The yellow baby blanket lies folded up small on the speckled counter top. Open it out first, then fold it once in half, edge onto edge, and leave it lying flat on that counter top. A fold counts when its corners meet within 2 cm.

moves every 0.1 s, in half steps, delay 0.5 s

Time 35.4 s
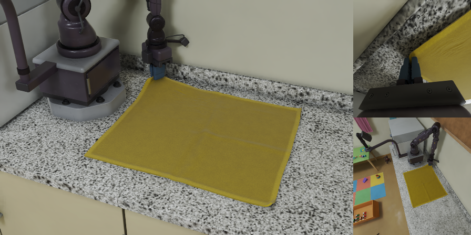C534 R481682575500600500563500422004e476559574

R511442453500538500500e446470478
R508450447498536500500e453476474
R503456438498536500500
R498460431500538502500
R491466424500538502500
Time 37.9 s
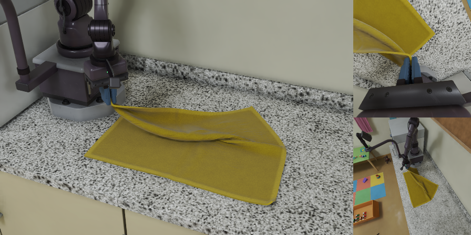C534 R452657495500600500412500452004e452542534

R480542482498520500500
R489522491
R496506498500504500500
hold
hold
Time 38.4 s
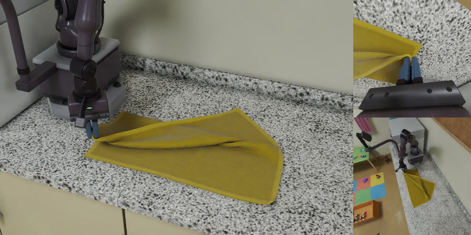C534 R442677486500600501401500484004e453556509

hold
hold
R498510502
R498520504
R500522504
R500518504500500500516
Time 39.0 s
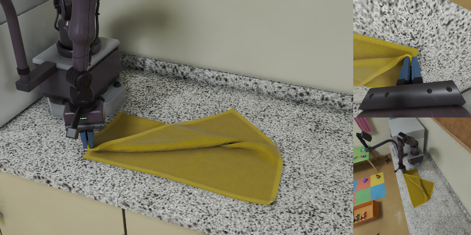C534 R440681484500600500400500490004e450560502

R500510504
hold
hold
R498500498
R487504492
R476506485
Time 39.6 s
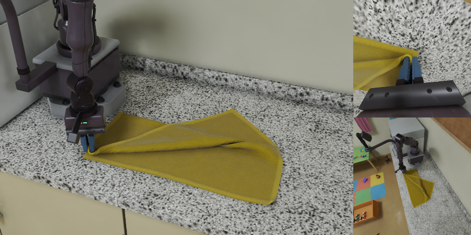C534 R439685485500600500400500490015e445563497

R470504482
R470502480
R474500481
R480496486500500500506
R489478493
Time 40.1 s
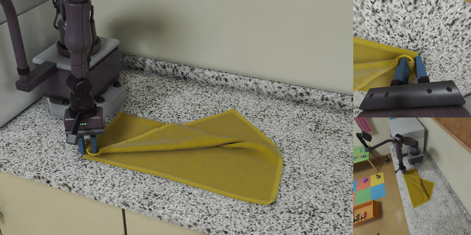C534 R438686484500600500400500490020e444563496

R500456500500498500514
R519434508500494500500
R538420518500486502505
R563426531500478502500
R586442542500472500500
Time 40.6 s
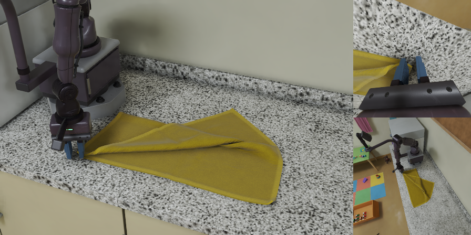C534 R431686480500600500400500490021e441565495

R601468550500468500500
R608490555500466500500
R612500555500466500500
R610500555502468500500e547504560
R610500555502468498500e546508560
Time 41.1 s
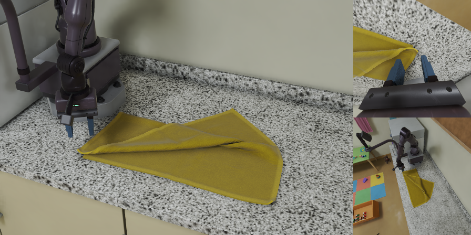C534 R441667484500600500403500478040e454550518

R613500553500466498500e540510555
R612500555500466500500
R610500555500466500500
R611500553500468498500
R611502553500468498500
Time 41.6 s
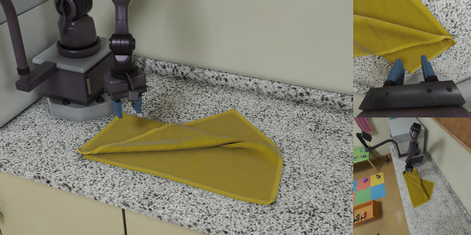C534 R468664497499600500413499451040e464549532

R610502555500466500500
R610500555502466500500
R610500555502466498500
R607508551500468498500
R593532545500474498500
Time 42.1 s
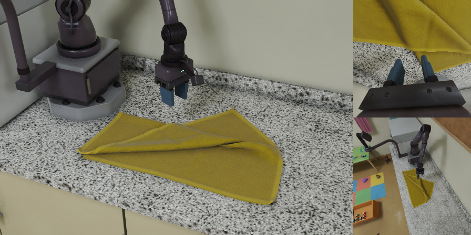C534 R498664512500600500432499426040e474553546

R576556537500480500500
R553562526500486500500
R533554514500490498500
R516532504
hold
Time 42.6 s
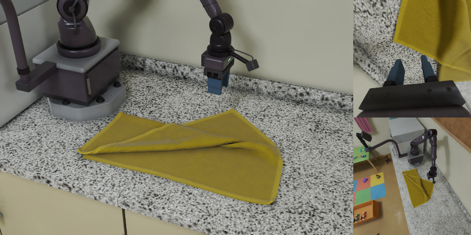C534 R528665527500600500459500409040e484563555

hold
hold
R500500500
hold
R496506498e501504506
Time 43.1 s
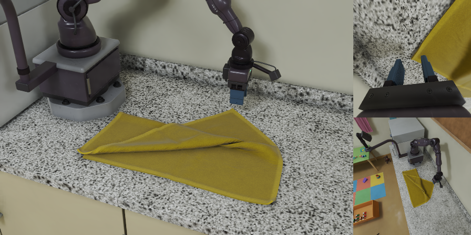C534 R542678533500600500470500404040e493577556

R489518495
R483528492500498500500
R481530490
R485528490500498500500
R489524495
R494520499
R498518500
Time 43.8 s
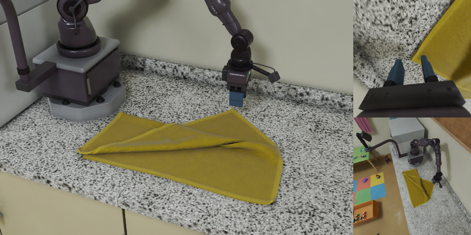C534 R541680533500600500470500405040e494578556

R500512498
hold
R500504500500500500490
R500504500500500500490
R500502502500500500490
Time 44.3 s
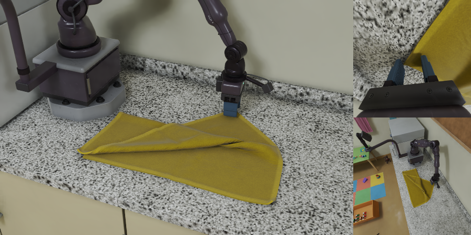C534 R537687531500600500472500404040e495581554

R500504502500500500490
R500504502500500500490
R498502502502500500490
R498504502502498500494
R498504502500500500495
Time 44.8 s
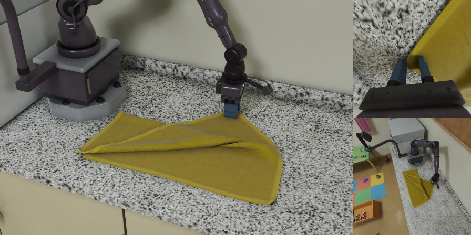C534 R537688531500600500471500404030e495582554

R500502502500500500500
hold
hold
R500504502500500500490
hold
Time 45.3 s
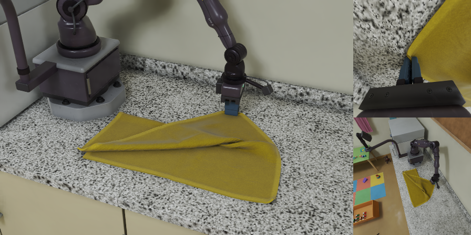C534 R537688531500600500472500404005e495581554

hold
R498500502
R498490502
R500480502
R502474500
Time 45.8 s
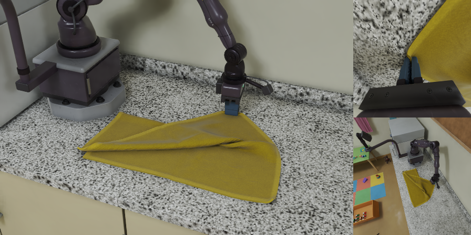C534 R537688531501600499472500404004e495582554

R500472500
R498482500
R500494500
hold
hold
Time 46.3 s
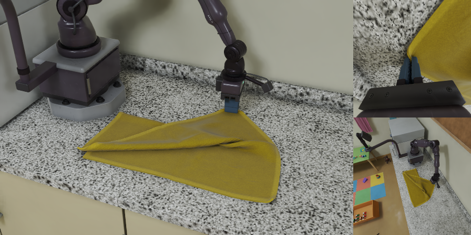C534 R537686531500600500472500404004e495580554

hold
R496476483502496500500
R490450467502490500500
R487434454500488500500
R486428448500486502500
R489428438500484502500
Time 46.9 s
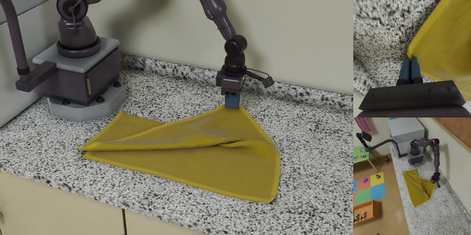C534 R537683531500600500472500404004e493577555

R492432431500482500500
R497442423500482500500
R501452418500484500500e492496465
R506462412500484500500
R510472411500484500500
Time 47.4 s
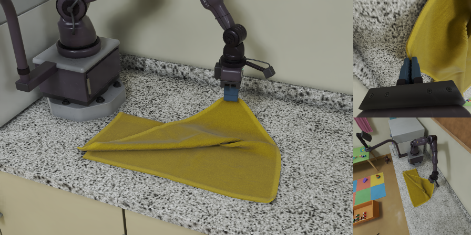C534 R534667520500600500482500402004e487566548

R511484407498484498500
R513492405496484496500
R517504405497482492500
R519514406495482489500
R519522408493484487500
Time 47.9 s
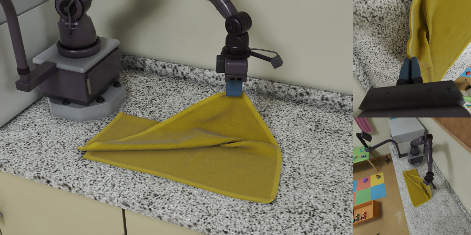C534 R534654500500600501496501400004e484565539

R520528410493484487500
R521538418492484485500
R521546426490486479500
R521552436487488474500
R523556444483490470500
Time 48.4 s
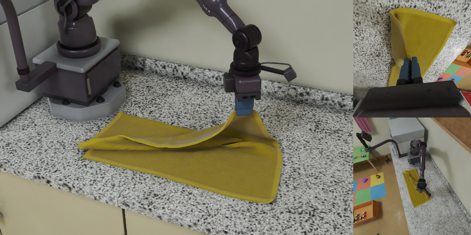C534 R538653474505600499511498401004e485575522

R524558450483490470500
R521556454485490470500
R518548464487492474500
R513536473490494481500
R508520487
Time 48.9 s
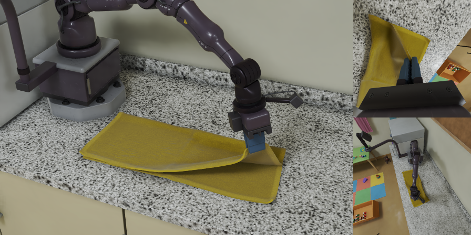C534 R543664452521597492523487404004e484591508

hold
R502500500498500498500
hold
R500500500498500500500
hold
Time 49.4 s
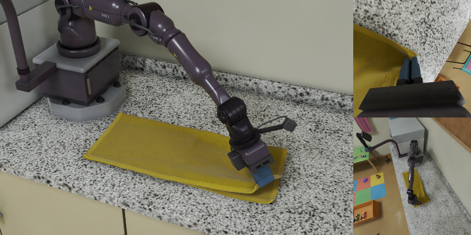C534 R547677441545588484526470408004e479603499

hold
R500510502500500502500
R500520504
R500524504500500502500
R500520504502500502526
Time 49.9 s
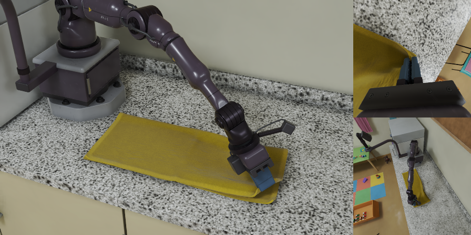C534 R548678441546587483526468409004e479604499

R500508502
R500494500
R500470500
R499452506502500504510
R498436534510506515500
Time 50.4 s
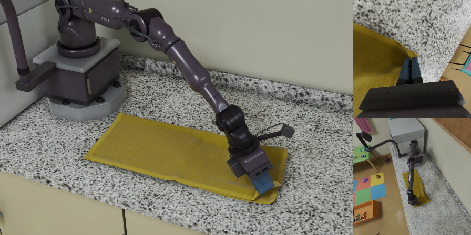C534 R547682441545588483526469409004e480606499

R493432562519516526500
R491454576521534531500
R491480579521550529500
R491496581519556526500e535482562
R491500581519556524500e532490558
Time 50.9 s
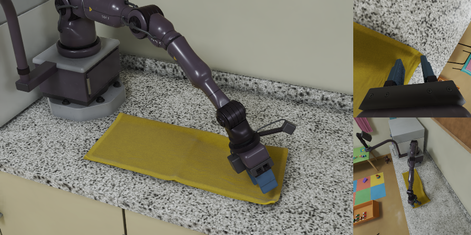C534 R547677442543589484527470408040e480603500

R490506583517554524500
R491514579516550522500
R492526568511532513500
R494536552504516504500
R499524528
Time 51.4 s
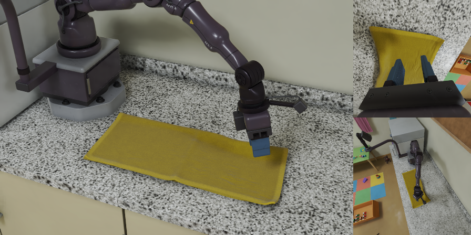C534 R545667464514599492492493401040e489590517

R499508508
hold
R500500500
R500502500500500500497
R493512505
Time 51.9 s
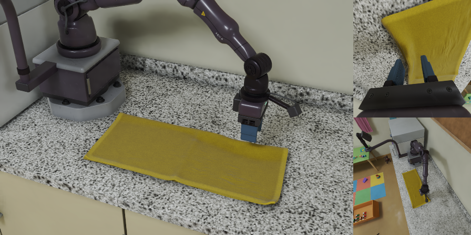C534 R543672481500600500462500407040e493589526

R487524511
R487528511
R489528509
R493526505
R498524502
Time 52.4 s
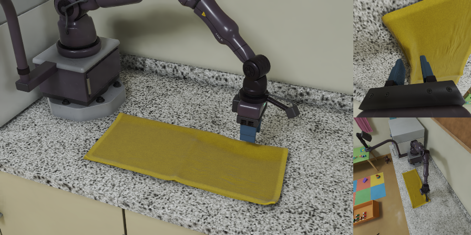C534 R543674482500600500462500408037e493589526

R500522500
R500518500
R500510500
R500504500
hold
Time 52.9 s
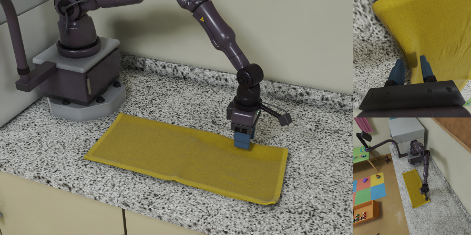C534 R540681484500600500462500408037e494590527

R500500500500500500463
hold
hold
hold
R500498500
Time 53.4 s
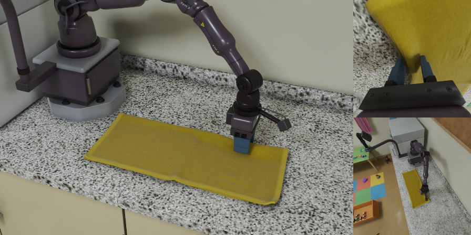C534 R540684484500600500462500408037e494593526

R500488502
R502478504
R503476508
R505476511
R506480515
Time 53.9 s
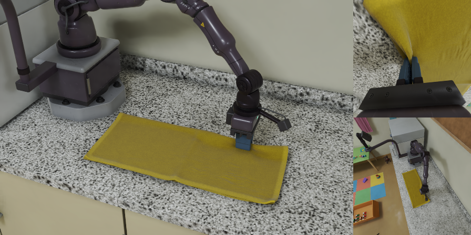C534 R540684484500600500462500408005e494593526

R508486519
R505492513
hold
hold
hold
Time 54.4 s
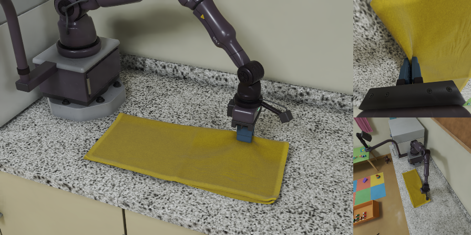C534 R541679486500600500462500408005e494589528

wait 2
R505504509
R508510517
R508518519
R506524515
R505526509
R503522506500500500517
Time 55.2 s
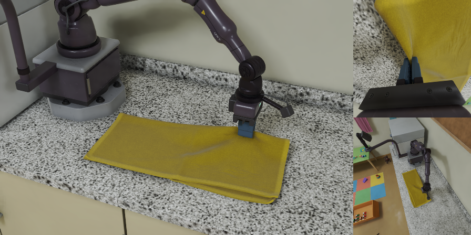C534 R542677489500600500462500408005e494587530

R500514504
hold
hold
hold
hold
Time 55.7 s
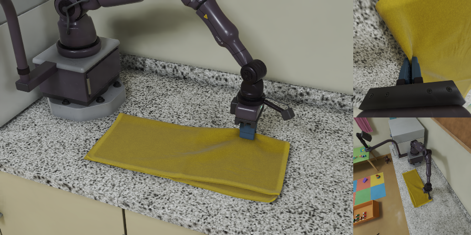C534 R544682492500600500462500408005e495591531

R497502488
R493504477500500500505
R489504473
R489504471
R488506462
R485506456500500500503
R484504450
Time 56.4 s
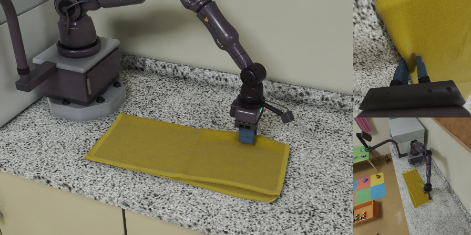C534 R543684491500600500462500408022e495592530

R482504448
R482502444
R481500441
R481502439
R481500439
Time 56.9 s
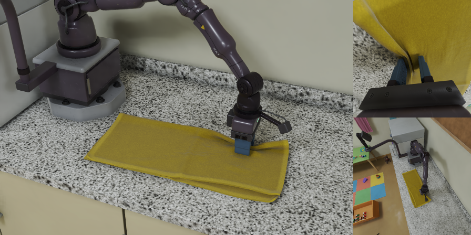C534 R540685482500600500462500408030e494594524

R485492442498496498500
R494482449498492496507
R510462465497484492500
R525442479493476487503e496472502
R530438487493476487500
